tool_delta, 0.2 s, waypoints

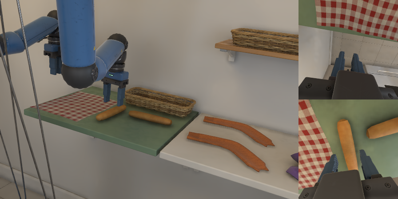R -103 395 1168, 0 100 0, 87 0 -50, 54. L -380 346 1353, 0 100 0, -45 0 -89, 20. Base. Camera 1234, 3 31 95, 100 -10 0

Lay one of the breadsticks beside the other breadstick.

R492502523 L500500500 B501500500
